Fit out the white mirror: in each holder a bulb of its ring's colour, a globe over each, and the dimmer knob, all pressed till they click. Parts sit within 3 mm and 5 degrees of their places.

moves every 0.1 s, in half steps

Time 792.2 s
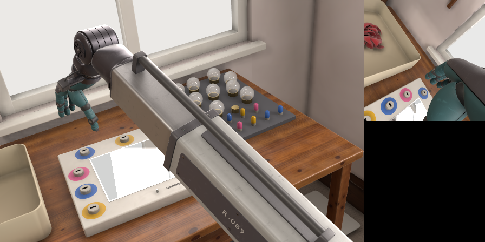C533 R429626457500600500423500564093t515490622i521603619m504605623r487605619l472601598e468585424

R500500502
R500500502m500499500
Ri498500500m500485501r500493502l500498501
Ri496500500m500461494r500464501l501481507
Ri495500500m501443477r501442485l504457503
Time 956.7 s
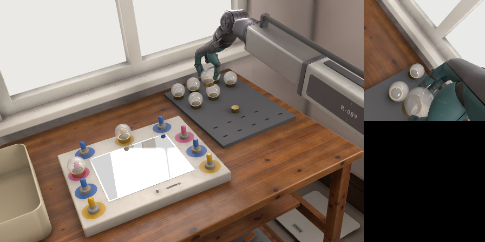C533 R508661569501600500427500568043t515516622i524574623m506574623r492529564l483531556e545615532

R415498430500498500500
R415498432498498502500
R417498432498498502500
R417498430
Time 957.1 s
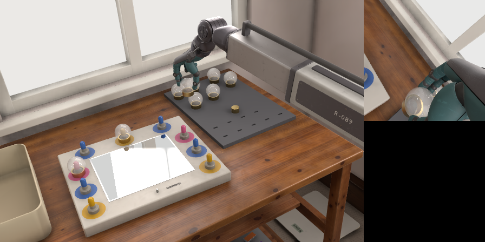C533 R490661554500600500426500567043t515516622i524574623m506574623r492529564l483531556e530614520

R417498430500498500500
R420502435
R428508440
R442514451
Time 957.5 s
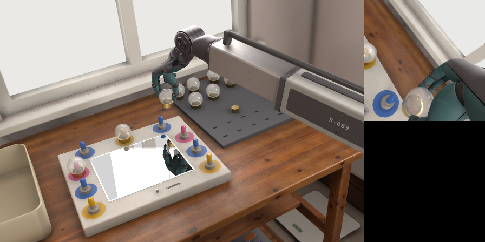C533 R473662540501600500425501567043t515516622i524574623m506574623r492529564l483531556e515615508

R456518464
R473518479
R485518491
R496512499
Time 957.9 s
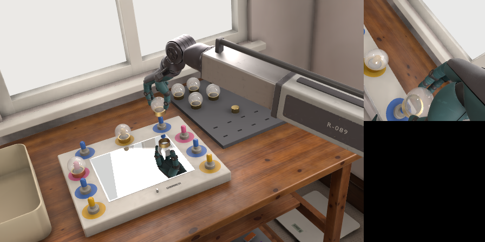C533 R468666536500600500425500567043t515516622i524574623m506574623r492529564l483531556e509618503

hold
hold
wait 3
R502500502
hold
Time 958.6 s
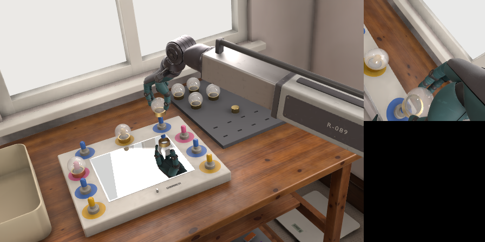C533 R468666536500600500425500567043t515516622i524574623m506574623r492529564l483531556e510618503

hold
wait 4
R499516504500498498500t503536488i498480496m500482494r500500499l501500502
R497532506t506549477i497472492m499474489
R497540504498500498500t506550476l501500501
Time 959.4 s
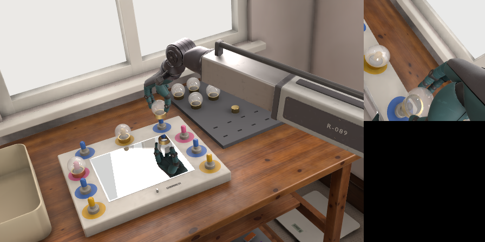C533 R468669536501600500425501566042t515516622i525573623m506573623r492529564l483531557e509621504

R500538502t507551476i496471492m500473489
R500536500500500500500t507550475i496470491
R500530500
R500522500
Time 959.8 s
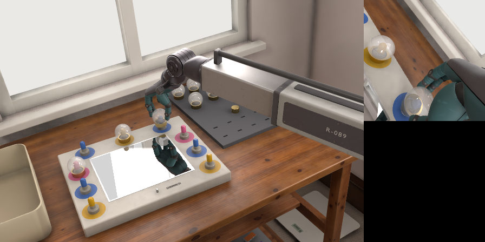C533 R468677536502600500425502566041t514517622i527573623m508574623r492529564l483531557e509627504

R500518502
R502516502
R502518500
R502520500
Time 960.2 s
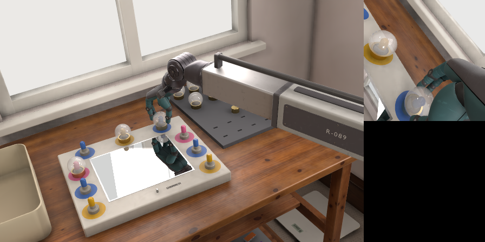C533 R468679536501600500425501566041t513517622i527573623m509574623r492529564l483531557e509630504

R502526500t510550475m496472488
R502528500t508550475i493472492
R502530500
hold
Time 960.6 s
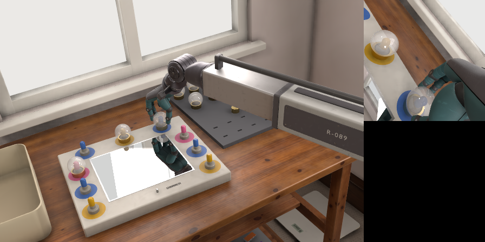C533 R468680536501600500425500566041t511518622i524574623m503573623r492529564l483531557e509631503

hold
R503516505t507539485i498477495m502479492
R501506504t502514497i500492499m501493498r500500499
R501500504t499500500i500501500m500501500r500500501l500500501
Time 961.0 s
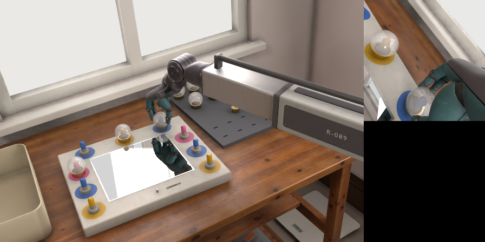C533 R468680536501600500425501566042t512517622i524574623m503574623r493529564l483531557e509630504

R501496504t499500500r499500500l499500500
R501494504t499500500i499501500m499501500r500500499l500500499
R501492504r500500499l501500500
R500484502t500499499i500503500m500503500l501500500
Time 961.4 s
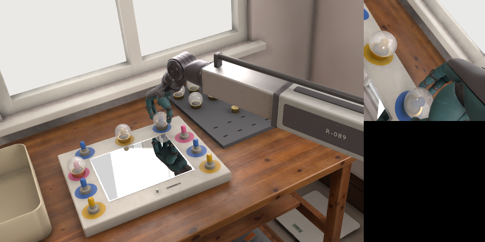C533 R468679536502600499425502566046t511514622i523576623m502575623r492529564l483531556e509629504

R502474502t501496499i500506500m501507500r500500503l500500502
R507458507t503494500i500509500m502510500l500500509
R513446517t503493500i500510500m503511500r499501509l500500507
R530440538500502500500t502496501l500501509
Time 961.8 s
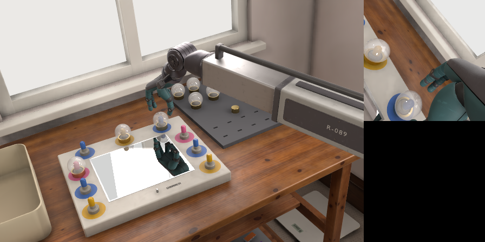C533 R469670538502600500425501566062t513509622i524586623m504586623r492529570l483531562e510622505

R546448559500506500500t501499500i500502500m502503500r499501504l500501506
R558468573500508502500i500499500m501499500r500501503l500501506
R563492578500508502500r500501503l500501502
R564506583502508500500l500501502
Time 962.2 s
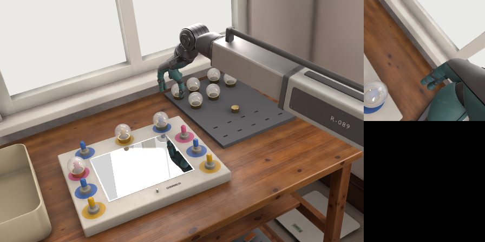C533 R481663552501600499428501570064t514508622i524587623m506588623r492531577l482532568e519616517

R562514582502508500500l500501502
R559522576500506500500
R553526565500506500500
R542528550
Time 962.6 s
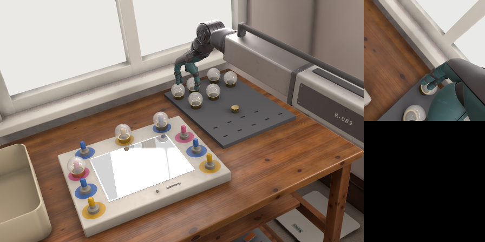C533 R493667568500600499432501573064t514508622i524587623m506587623r492531578l482532570e529619530

R528528536
R514526521
R506522509
hold
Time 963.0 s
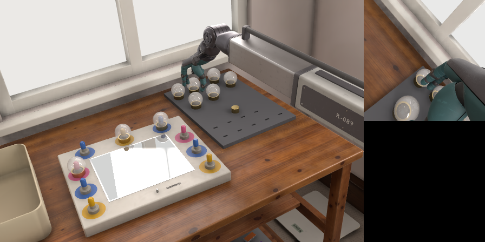C533 R497673573500600500432500573064t514508622i524587623m506587623r492531578l482532570e532624534

hold
R500500502
hold
R500502500
R500512500
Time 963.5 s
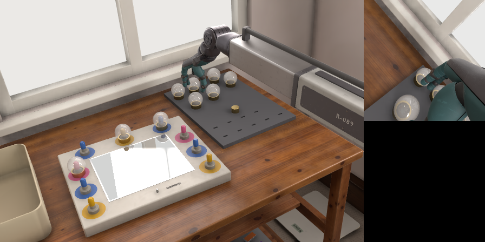C533 R498673573500600500432500573064t514508622i524587623m506587623r492531578l482532570e533624534

R500526500
R500538502
R498542500
R498536500
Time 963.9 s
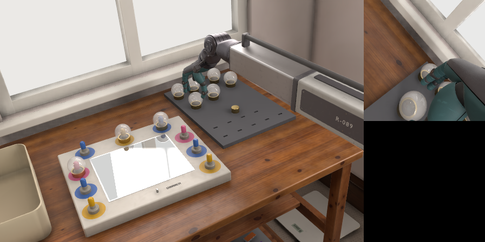C533 R498679573500600500432500573064t514508622i524587623m506587623r492531578l482532570e532630534

R500528500t501501500i500499500m500498500
R500518502t501504500i500495500m500495500
R500510502m500495500
Rt500504500i500496500m500495500
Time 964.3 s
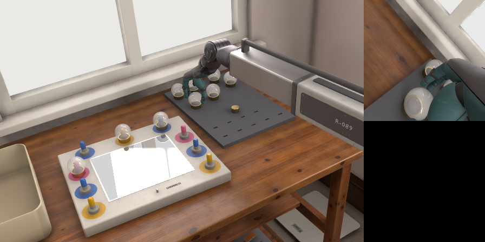C533 R497684573500600500432500573057t515511622i524583623m506583623r492531578l482532570e532634534

Ri500496500m500495500
Rt500502500i500496500m500495500
Rt500502500i500496500m500495500
R500500500t500503500i500496500m500495500
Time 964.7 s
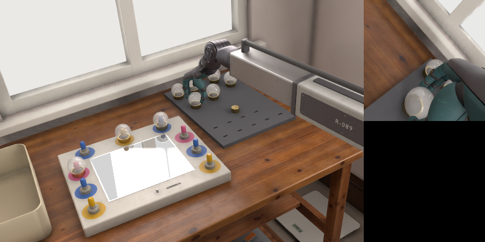C533 R497685573500600500432500573049t515514622i523578623m506577623r492531578l482532570e532634534

Rt500504500i500495500m500495500
Rt500499500i500494500m500500499
Rt500504500i500498500m500497499
Rt501513498i500496499m500494498r500500497l501500498
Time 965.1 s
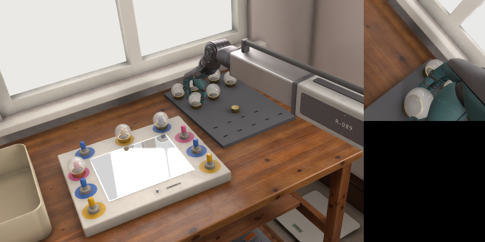C533 R497685573500600500432500573047t515513622i524575623m506576623r492531578l482532570e532634534

Rt501522496i499492499m500490498r500499496l501499496
Rt502523495i499490499m500489497r500499496l502499496
Ri499488499m500487497r500499496l502499496
Ri499488498r500499496l501500496
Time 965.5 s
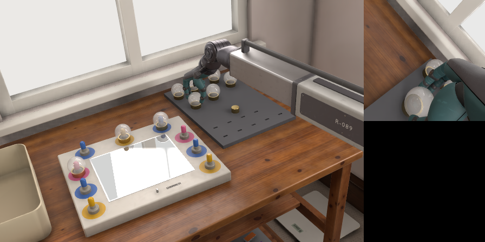C533 R497685573500600500432500573044t515516622i524575623m506575623r492530574l483531565e532634534

Rr500499496l501499496
R500498500t502522495r500499496l501499496
R500488500r500499496l501500496
R498476500r500499496
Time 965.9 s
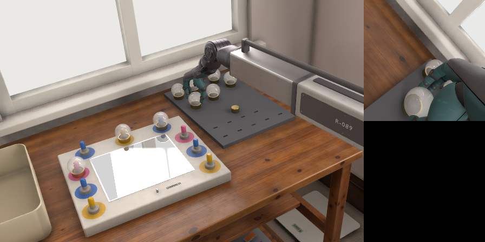C533 R498684573500600500432500573044t515516622i524574623m506574623r492529569l484530560e532634534

R495454495r500499496l500500498
R490436488
R477424469500496500500r500500497l500500499
R462422450500494500500
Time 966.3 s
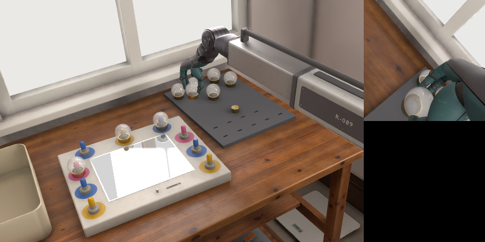C533 R495671570500600500431500573044t515516622i524574623m506574623r492528566l484530557e531623531

R447438432500494500500
R439462420500492500500
R435482413498492500500r500501498
R433492411498490500500
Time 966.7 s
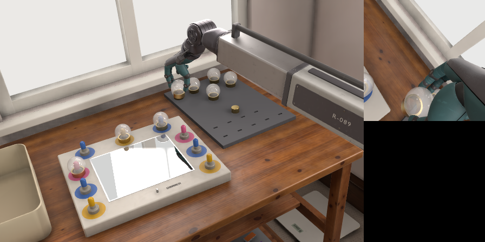C533 R483662554501600500428500569044t515516622i524574623m506574623r492528565l483531557e521615518

R431496410500490502500
R431496410500488502500
R433496411500488500500
R433496411498488500500
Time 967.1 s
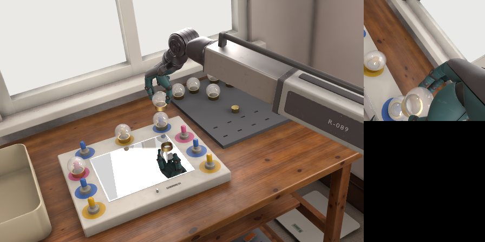C533 R468661534500600501422500563044t515516622i524574623m506574623r492529565l483531556e510614502

R433498411498488502500
R433498413498488502500
R433496413500488500500
R433496411500488500500
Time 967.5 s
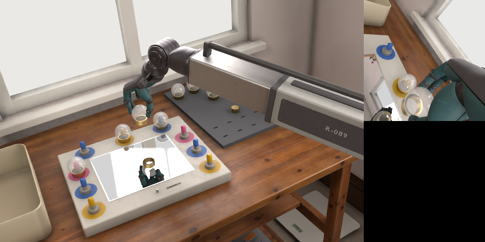C533 R453660515500600500417500556044t515516622i524574623m506574623r492529565l483531556e499613488

R433496411500488500500
R433496411498490502500
R433496413498490502500
R434498413498490500500
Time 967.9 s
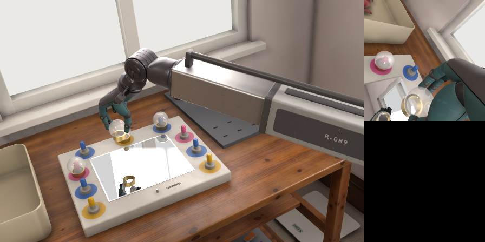C533 R441659498500600500413500550044t515516622i524574623m506574623r492529565l483531556e487613473

R434498413500490500500
R434498413500490500500
R438502418
R443510425498494502500t503523495i498489499r499500498
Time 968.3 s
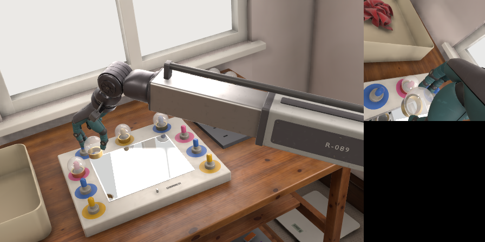C533 R425659476501600501410501544044t515516622i524574623m506574623r492529565l483531556e474612458

R454520441
R467526457
R482526476500498500500
R494522491
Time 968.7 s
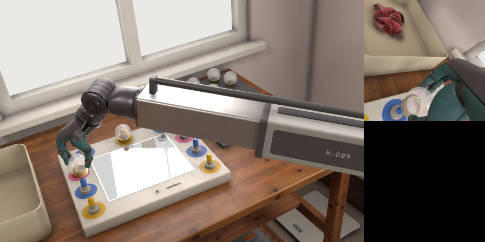C533 R417664466501600500409500541044t516516622i524575623m506574623r492529564l483531556e468617450

R500512500
hold
hold
hold
hold
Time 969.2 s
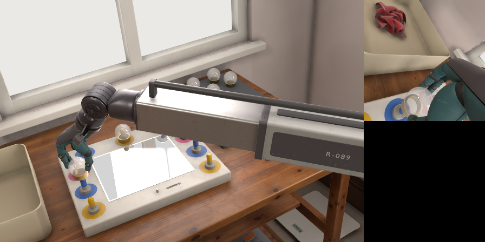C533 R417666466501600500409501541044t516516622i524575623m506574623r492529564l483531556e468618450

R500514502t503535488i498482496m499482494r500501499l500500502
R502530500t505549477i497473493m499474489
R502540500t505550477m499474489
R502540502500500498500t505550475i497471492m500472488l501500500
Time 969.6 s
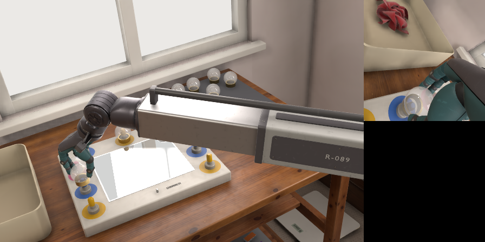C533 R417673466501600500409501541042t517517622i523575623m505573623r492529564l483531557e468623450

R500536502t505550475r500500498
R500528502
R502524502
R502518502
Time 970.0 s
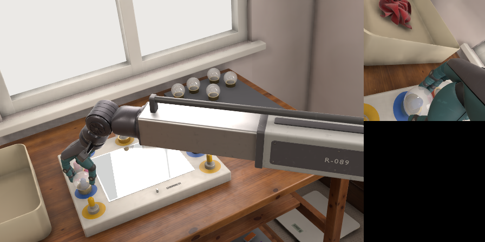C533 R417679466502600500409501541042t516516622i524574623m509574623r492529564l483531556e467628450

R502516500
R502516500
R502522500
R502528500500500500500
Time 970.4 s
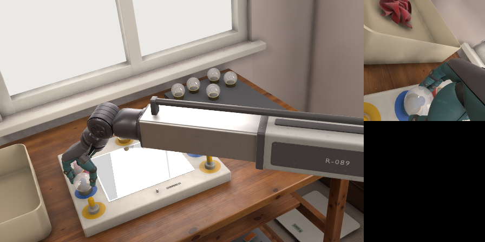C533 R417680466501600501409500541042t515517622i524574623m509574623r492529564l483531556e468630450

R502530500
R502530500
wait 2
R500518500t502528492i499485498m498485496r500500499
R500506502t500501500i500501500m500501500r500500501
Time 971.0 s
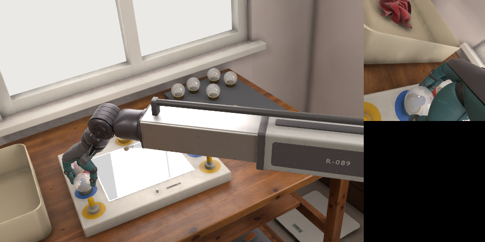C533 R417680466500600501409500541042t515517622i524574623m509574623r492529564l483531556e468631450

R498500502t500499500r499500500
R498496502r500500499
R500494502t500500499i499500500m501501500r500500499
R500492502i500501500
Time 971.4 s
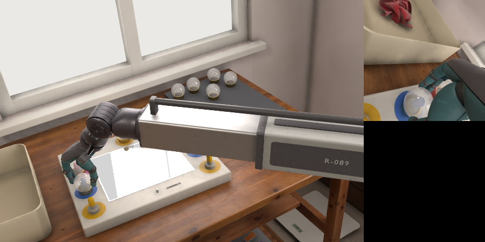C533 R417679466501600501409501541047t515513622i524576623m509576623r493529564l483531557e467630450

R502482502t500497499i500505500m500505500r500500501l500500501
R502472502t500495500i500508500m499507500r500499505l500500505
R506456509t500494500i500510500m498509500r499501510l500499507
R515442519500502500500i500508500m498508500l500501509
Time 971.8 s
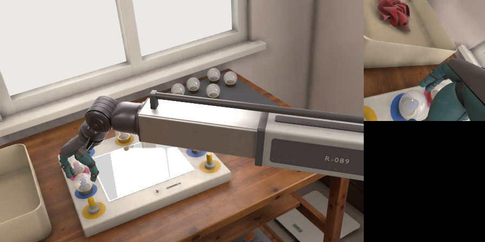C533 R417674466501600501409501541060t515509622i524584623m508583623r492529570l483530561e468625450

R532434538500504500500i500504500m498505500r499502506l500501505
R546440559500506500500t500501500i500501500m499501500l500502506
R558460573500508500500t500501500i500499500r500501503l500502504
R566482583500510500500l500501502
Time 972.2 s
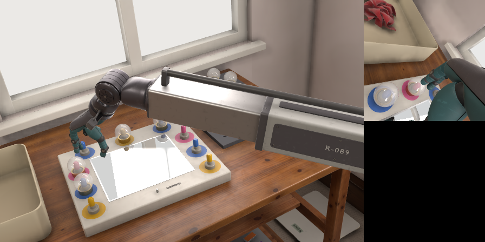C533 R426662477501600501411500545065t515508622i524587623m506588623r492531577l482532568e476615459

R570494586500512500500l500501502
R568502585500512500500
R568506585500512500500l500500502
R567506587500514500500
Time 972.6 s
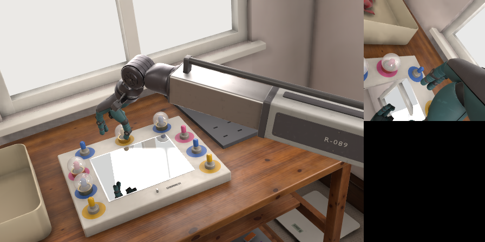C533 R441661495500600500415500553064t515508622i524587623m506587623r492531578l482532570e489615472

R569504588500516498500
R570504586500516498500
R568504585500516500500
R568506585500516500500
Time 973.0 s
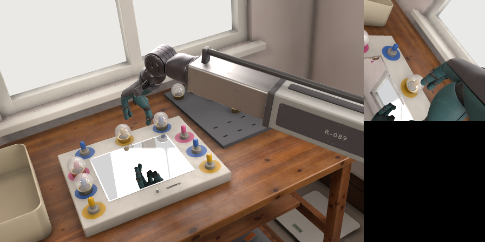C533 R454662511501600500421500561064t515508622i524587623m506587623r492531578l482532570e500615485

R568506585502516500500
R568506585502516500500
R568504585500518500500
R570504586500518498500
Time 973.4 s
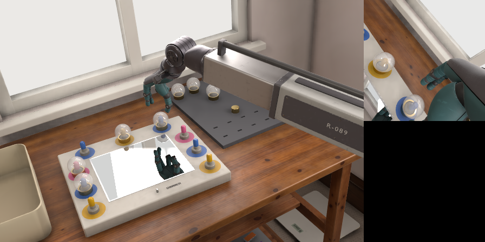C533 R470663531500600500430500571064t515508622i524587623m506587623r492531578l482532570e511617498

R570506586500516498500
R568506585500516500500
R568504585502516500500
R568504585502514500500
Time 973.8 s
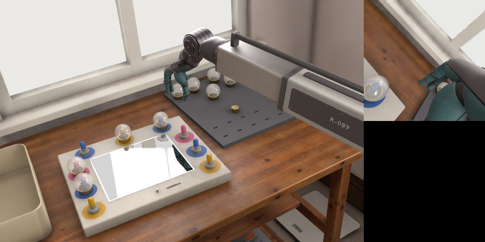C533 R485664550500600500439500579064t515508622i524587623m506587623r492531578l482532570e522617511

R568506585500512500500
R568506585500512500500
R568506585500512500500
R568508584500512498500
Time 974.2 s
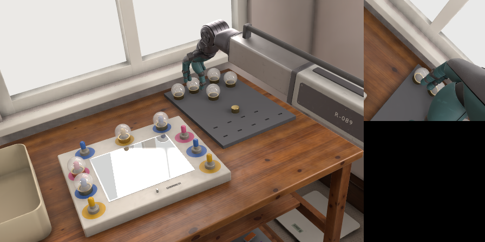C533 R500666568499600499446500584064t515508622i524587623m506587623r492531578l482532570e532618526

R563512579502508498500
R555516569502506500500
R543520555
R531524540500502500500
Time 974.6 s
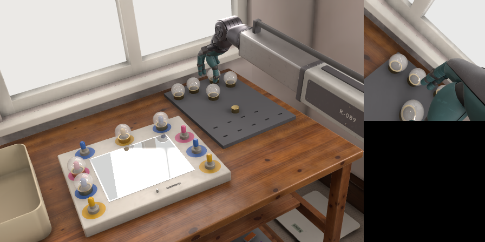C533 R512669582499600500450500587064t515508622i524587623m506587623r492531578l482532570e541621538

R518524524500502498500
R506520509
R502510502
hold
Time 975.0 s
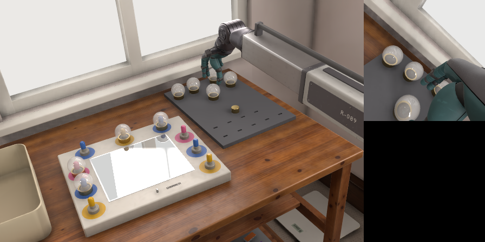C533 R514673586500600500451500587064t515508622i524587623m506587623r492531578l482532570e543624541

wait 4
R498500500
hold
R498500500
hold
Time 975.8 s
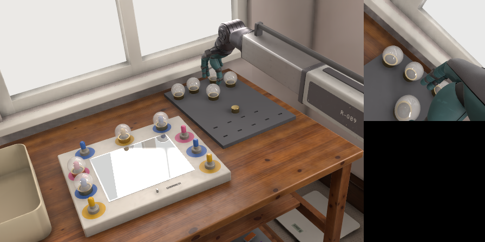C533 R514673585500600500451500587064t515508622i524587623m506587623r492531578l482532570e543624541

hold
R500514500
R500528502
R500538502
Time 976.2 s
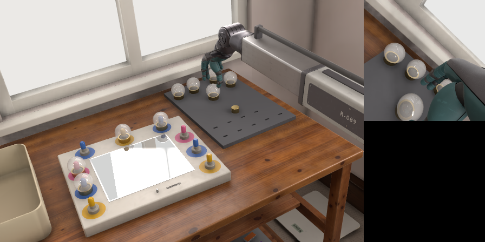C533 R514677586500600500451500587064t515508622i524587623m506587623r492531578l482532570e543627541

R498542502
R498536500
R500528500t500501500i500499500m500498500
R500518500t500504500i500496500m500495500
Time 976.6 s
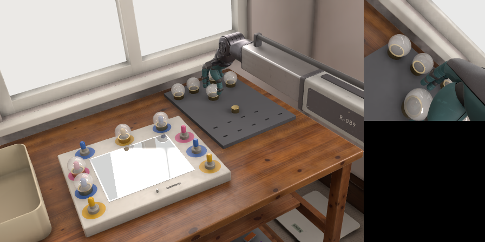C533 R514684586500600500451500587063t515508622i524586623m506586623r492531578l482532570e543633541

R500510502i500496500m500495500
Rt500504500i500496500m500495500
Ri500496500m500495500
Rt500502500i500496500m500495500
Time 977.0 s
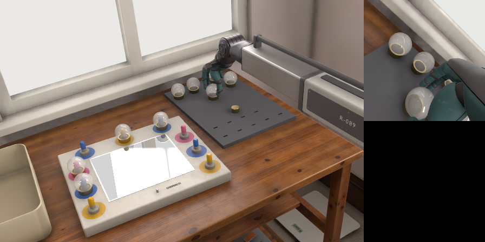C533 R514685586500600500451500587052t515513622i524580623m506579623r492531578l482532570e543634541

Rt500503500i500496500m500494500
Rt500503500i500497500m500494500
Rt500501500i500496500m500499500
Rt500499500i500495500
